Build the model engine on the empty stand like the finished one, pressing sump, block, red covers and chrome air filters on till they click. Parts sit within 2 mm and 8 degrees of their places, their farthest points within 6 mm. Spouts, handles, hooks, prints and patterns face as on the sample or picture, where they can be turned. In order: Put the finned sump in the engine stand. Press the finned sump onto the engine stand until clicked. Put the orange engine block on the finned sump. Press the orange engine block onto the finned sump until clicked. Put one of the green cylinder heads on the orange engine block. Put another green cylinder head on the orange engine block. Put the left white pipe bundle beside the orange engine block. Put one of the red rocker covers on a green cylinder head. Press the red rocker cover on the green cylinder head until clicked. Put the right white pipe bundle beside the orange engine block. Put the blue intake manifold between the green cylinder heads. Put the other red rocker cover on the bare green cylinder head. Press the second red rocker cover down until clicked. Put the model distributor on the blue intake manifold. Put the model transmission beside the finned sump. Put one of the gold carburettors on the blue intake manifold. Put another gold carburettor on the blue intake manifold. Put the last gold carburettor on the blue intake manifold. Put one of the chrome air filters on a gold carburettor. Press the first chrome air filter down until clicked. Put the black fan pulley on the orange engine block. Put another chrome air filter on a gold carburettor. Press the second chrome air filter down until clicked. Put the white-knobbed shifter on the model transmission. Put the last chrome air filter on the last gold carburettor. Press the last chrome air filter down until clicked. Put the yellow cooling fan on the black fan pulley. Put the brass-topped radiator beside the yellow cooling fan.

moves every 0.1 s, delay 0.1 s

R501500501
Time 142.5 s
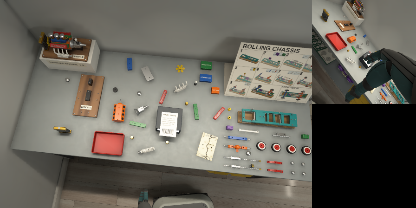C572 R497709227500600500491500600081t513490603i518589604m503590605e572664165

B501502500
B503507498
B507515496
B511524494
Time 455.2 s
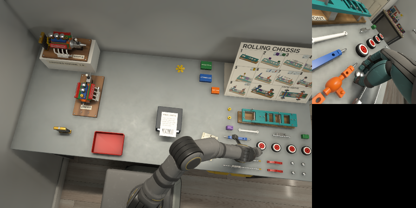C572 R617783282500600500600500509018t513523605i518554605m504553606e530688270

hold
Rt500511497i500493498m500495498
R500497500
R500491500500499500500
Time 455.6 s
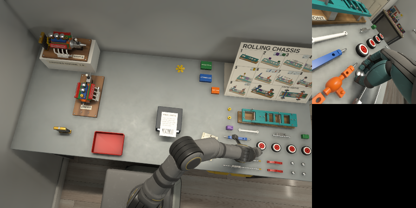C572 R617783282500600500600500509015t513525604i518553605m504553605e530688270

R498480501500497500500t500509498i499494499
R494468502500493500500t500507499i499496499m500496499
R486463505500488500500
R473466509500483500500t501508498
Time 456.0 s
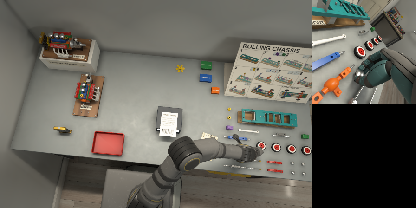C572 R617778282500600500599500512016t513524604i518553605m503552605e528685269

R460475513500479500500
R450483516500477500500
R444489518500475500500t500509497i500495498
R441492520500475500500t500510497i500494498m501496498
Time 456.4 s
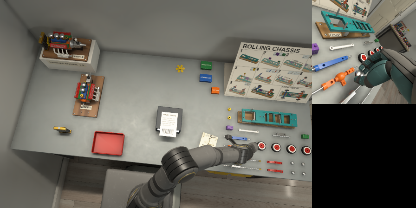C572 R606769285500600500595500532016t513524605i518553605m503552606e523673259

R440493520500475500500t500511497i500493498m501495498
R440493520500475501500
R440494520500475501500e482487473
R440494520500474501500e481489478
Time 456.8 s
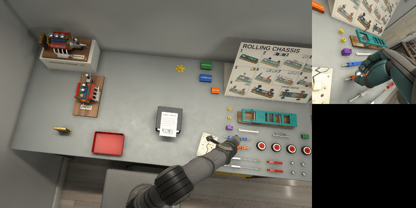C572 R587766291501600500582499557015t513525604i518553605m504552605e518665246

R440495521500475500500e480491484
R441494522500475500500e480492488
R442495524500475501500e480494492
R442495525500474501500
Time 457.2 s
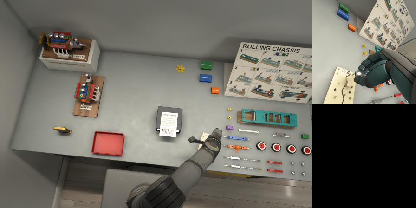C572 R568764298501600500564499577015t513525604i518553605m504552605e511662239

R443495526500474501500
R443494527500475501500
R443494527500475500500
R443494527500475501500
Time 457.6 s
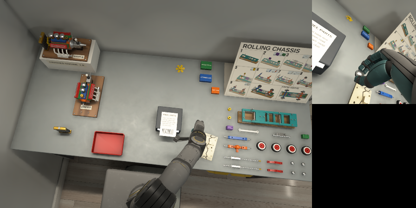C572 R549762306500600500539500592015t513525604i518553605m504552605e505661238

R444494526500475500500
R443494526500475501500
R443494525500475500500
R441494522500475501500
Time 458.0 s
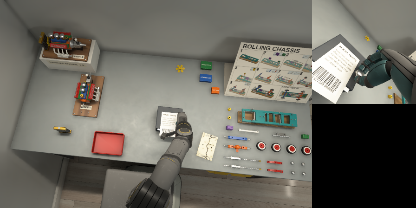C572 R530761314500600500512500599015t513525604i518553605m504552605e502660238

R440493519500475501500
R438493516500475501500
R438493514500475500500
R437494513500475500500
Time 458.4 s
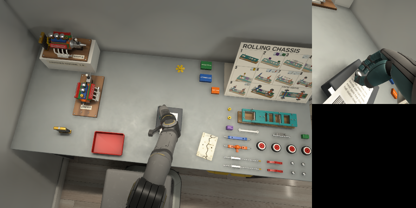C572 R511759321500600500484500599015t513525604i518553605m504552605e500660239

R437493513500475500500
R437494512500475501500
R437493512500475501500t502511497i499494498
R437494512500475501500
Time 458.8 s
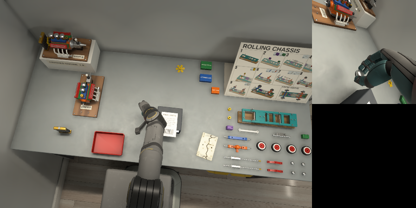C572 R490757325500600500458500591015t513525604i518553605m504552605e499661241

R438493513500475501500
R438493515500475500500
R439493516500475500500
R439494518500475500500
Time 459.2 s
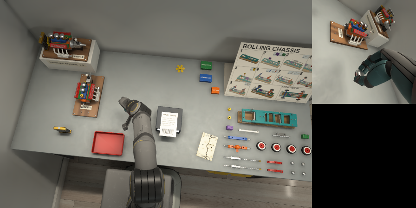C572 R470755329500600500434500575015t514524604i518553605m504552605e500663248

R440494519500475501500
R440494520500475501500
R441494520501475501500
R441494519501476501500
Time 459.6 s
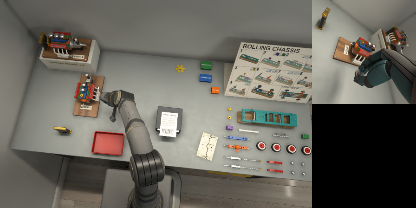C572 R450753334500600499416501554015t514524604i518553605m504552605e500667260

R441494519500476501500
R441494519500476500500t500511497
R447498518500478500500
R456502516501481500500
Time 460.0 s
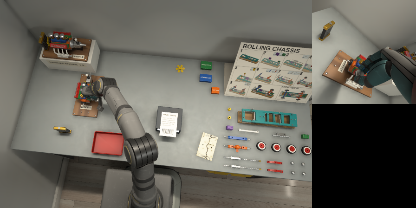C572 R433751340500600499405500532015t514524604i518553605m504552605e494676273

R469507512501487501500
R482508507501492501500
R492507504
hold
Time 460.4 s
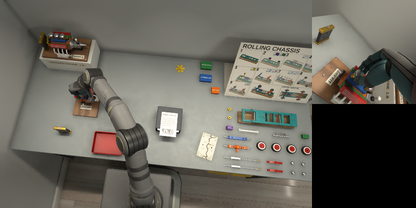C572 R418752345500600500401500511015t514524604i518553605m504552605e487687281

hold
hold
hold
R502500500
R502501500501500501500
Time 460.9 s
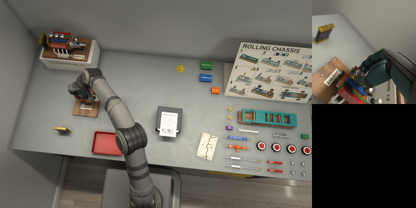C572 R418753345500600500401500510015t514524604i518553605m504552605e486688282

R502502500t499511497
R501503500
R501503501
R501504500
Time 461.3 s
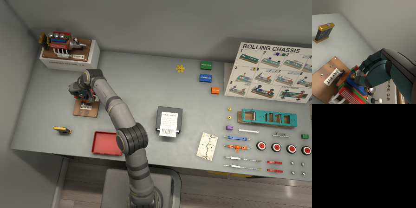C572 R418754345499600501401499510015t513524604i518553605m504552605e487688282

R501504500
R501503500
R501502500
R501501500
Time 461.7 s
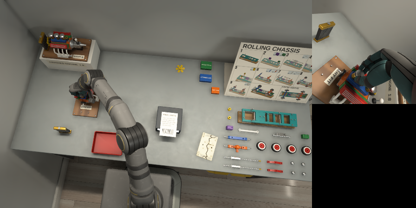C572 R418756345499600501401499510015t513524604i518553605m504552605e487688282

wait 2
R501500500t500506498i500497499m500498499
Rt501500500i500500501m500499500
R501499500t500499500i500501500m500501500
R501498500t500498500i500502500m500502500
R501494500t500498500i500502499m500503500
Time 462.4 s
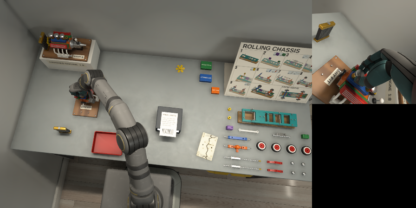C572 R418756345499600501401499510018t513523605i518554606m504553606e487688283

R501489500t500497500i500503500m500503500
R501484500t500496500i500505500m500506500
R501483500
R500487500
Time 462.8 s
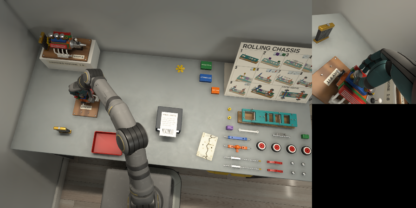C572 R418753345499600501401499510024t513520604i518557605m504557606e487687282

hold
Ri500501500
R501499500
hold
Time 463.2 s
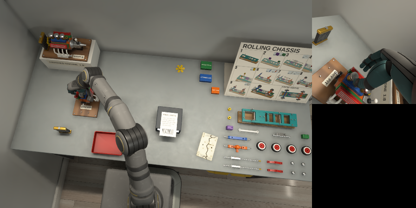C572 R418750345499600501401499510030t513518604i518560605m504560606e487687281

hold
R501500500t500505500i500496500m500494500
hold
Rt500505500i500496500m500494500
R501500500t500504500i500496500m500494499
R501501500t500504500i500496500m500494500
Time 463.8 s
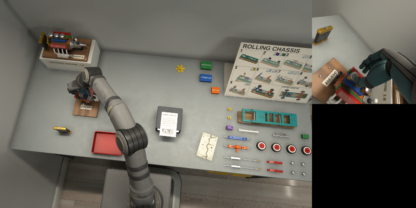C572 R418750345499600501401499510020t513523604i518556605m504554606e487687281

Rt500504500i500496500m500495500
R501501500499500499500t500504500i500496500m500495500
R500500499t500504500i500496500m500495500
R500500499t500504500i500496500m500495500
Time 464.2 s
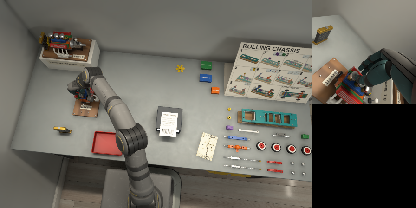C572 R418751345499600500401499510010t513527604i518552605m504548605e487687281

R500500500t500505500i500495500m500495500
R501503500t500505500i500495500
R501507500t500505500i500495500
R501510500t500505500i500495500
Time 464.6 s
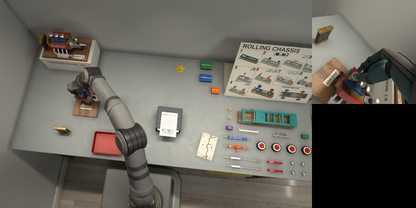C572 R418751345500600500401500510000t513533605i518546605m504542606e486687282

R501511500t500503499i500498499m500499499
R501512500t500507497i499495498m500497499
R502515500t501513495i499492496m500496498
R501516500t501514494i499491496
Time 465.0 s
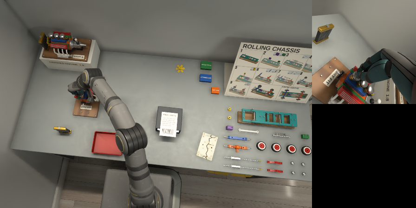C572 R418753345499600501401499510000t513534604i518543605m504541605e486688282

Ri499492497
Rm500497499
Rt501513495
R501514501
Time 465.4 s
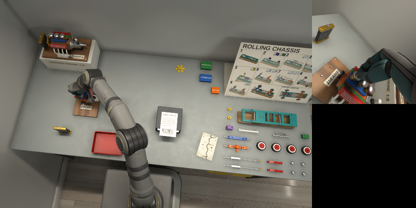C572 R418753345499600501401499510000t512536604i517543605m504540604e486688282

R501512501
R501508501
R501503502
R501496502
R501489501
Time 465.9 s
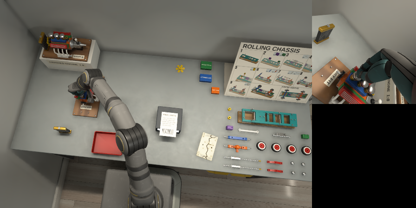C572 R418753345500600501401500510000t512536604i517543605m504539604e486688282

R501485500
R501484500
R501489500
hold
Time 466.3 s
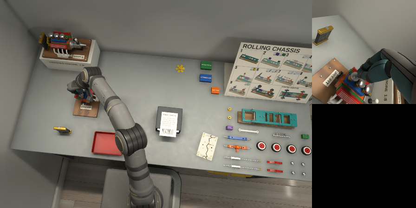C572 R418750345500600500401500510000t512537604i517543605m503539604e486687281

hold
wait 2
Rt502510496i500495498
Rt501498500i501508502m501494492
Rt500479503i500528503m501491478
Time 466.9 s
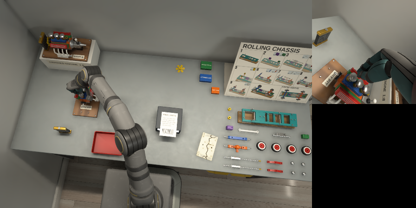C572 R418749345500600500401500510000t512536604i517543605m503539604e486687281

Rt498459501i500538501m502494466
Rt497458499i497535498m501501469
Rt500470497i496523495m500506480
Rt501485497
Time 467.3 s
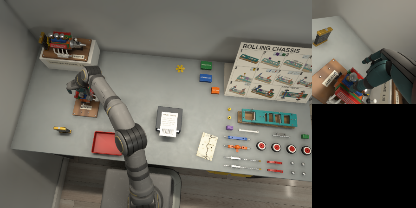C572 R418749345500600500401500510038t511504606i517578607m505532572e486687281

Rm500502496
hold
hold
R505499502500502500500t500505501i499495500
R511500504500505501500t500511501i499489500
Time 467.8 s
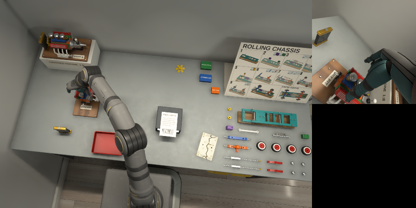C572 R418749345500600500401500510059t512490603i513585605m505536563e486687281

R522501508499511502500t500513501i499489500
R532504512499516503500t500512500i500494499
R540506515499521504500t500511500i500494499
R545508517499524504500t500512500i500490500
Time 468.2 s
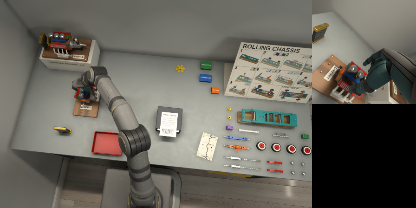C572 R424749348498600499403498522038t512504605i512573606m505536562e489685280

R547509518499525505500t500512500i500489500
R548509518498525505500t500510500i500490500
R548510518498525505500t500507500
R548509518498525504500t501501499i501495499
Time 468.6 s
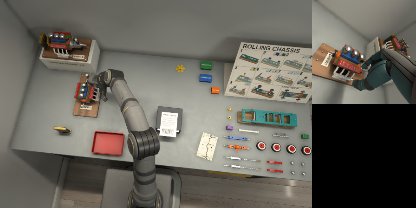C572 R439752354492600499412494548020t512517605i512562606m505536562e497681278

R548510518499525504500t500499500i500498500
R548510518499525504500t500501500i500498500
R548509518499525505500t500506499i500493499m500500499
R548509518499525505500t500501500i500499500m500501500
